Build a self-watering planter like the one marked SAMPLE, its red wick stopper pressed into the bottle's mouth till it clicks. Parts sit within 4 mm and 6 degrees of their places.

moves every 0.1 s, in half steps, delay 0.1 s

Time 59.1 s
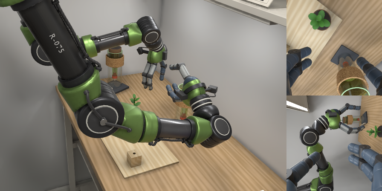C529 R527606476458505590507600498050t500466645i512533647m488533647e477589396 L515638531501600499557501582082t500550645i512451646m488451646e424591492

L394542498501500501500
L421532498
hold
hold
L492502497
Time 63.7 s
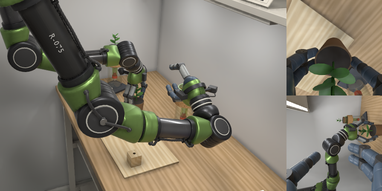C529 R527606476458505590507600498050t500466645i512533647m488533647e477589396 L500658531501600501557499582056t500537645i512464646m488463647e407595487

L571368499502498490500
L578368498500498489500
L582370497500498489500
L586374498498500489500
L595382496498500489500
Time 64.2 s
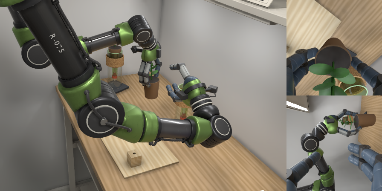C529 R527606476458505590507600498050t500466645i512533647m488533647e477589396 L515633531508600501556494583056t500537645i512464646m488463647e417593490

L602392495499502487500
L606416491499502487500
L608442489498502489500
L599472489496502490500
L588494489497502491500
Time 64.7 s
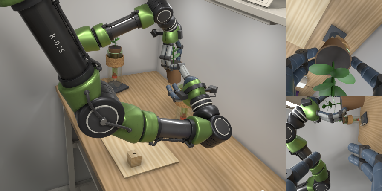C529 R527606476458505590507600498050t500466645i512533647m488533647e477589396 L535616530515599500556491583056t500537645i512464646m488463647e435587494

L558504492
L531504495499500496500
hold
hold
hold
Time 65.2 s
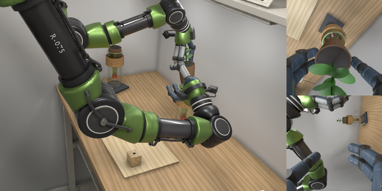C529 R527606476458505590507600498050t500466645i512533647m488533647e477589396 L545616529518598499556491582056t500537645i512464646m488463647e443582495

hold
L491496503499500496500
L490498504497500494500
L496514504497500500500
L507534502498500507500
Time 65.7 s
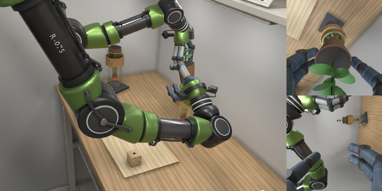C529 R527606476458505590507600498050t500466645i512533647m488533647e477589396 L545616529520598498556490582056t500537645i512464646m488463647e442583495

L517550501501500516500
L523558498502500520500
L521558496504500521500
L516556496502500520500
L509548497501500516500
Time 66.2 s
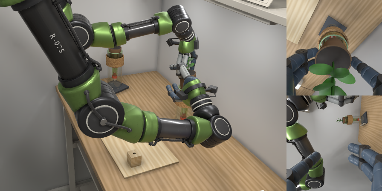C529 R527606476458505590507600498050t500466645i512533647m488533647e477589396 L548626529509600498557496582056t500537645i512464646m488463647e448579496

L504542499500500511500
L500534500501500507500
L499528499
L497522500
L497516500
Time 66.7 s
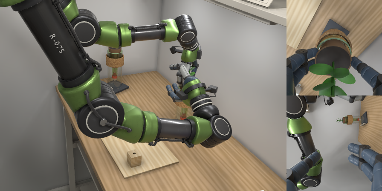C529 R527606476458505590507600498050t500466645i512533647m488533647e477589396 L549634529502600499557500582056t500537645i512464646m488463647e453575496

hold
hold
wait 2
Lt500488498i500510499m500512498
Lt500496500i500503500m500504500
Lt500501500i500499500m500499500
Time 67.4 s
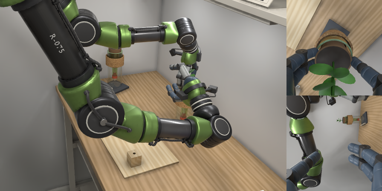C529 R527606476458505590507600498050t500466645i512533647m488533647e477589396 L549636529502600499557500582056t500537645i512464646m488463647e453575496

Lt500502500i500498500m500498500
Lt500503500i500497500m500497500
Lt500504500i500496500m500496500
Lt500508500i500492500m500492500
Lm500494500
